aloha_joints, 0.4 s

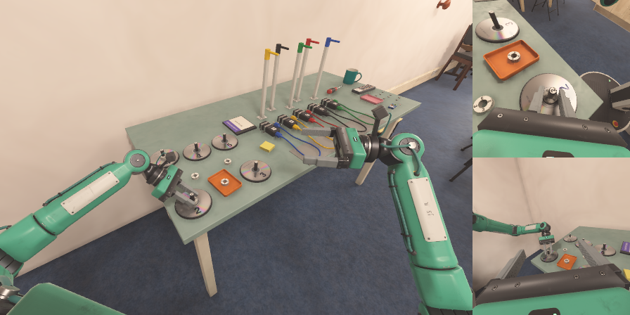R joints 41 17 -20 95 -74 76 -50, 600 -25 264, -9 99 -7, 100 9 2, 110. L joints 16 56 -19 105 101 -73 117, 518 295 30, 10 -75 -66, -99 -13 1, 29. Torso joints 544. Camera 136 26 584, 73 22 -65, 29 -96 0
[0.278, 0.984, -0.338, 1.833, 1.767, -1.270, 2.045, 0.26, 0.722, 0.292, -0.349, 1.665, -1.291, 1.323, -0.880, 1.00, 0.544]

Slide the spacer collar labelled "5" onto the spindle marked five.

[0.295, 0.998, -0.330, 1.851, 1.780, -1.283, 2.072, 0.17, 0.722, 0.292, -0.349, 1.666, -1.291, 1.323, -0.880, 1.00, 0.544]
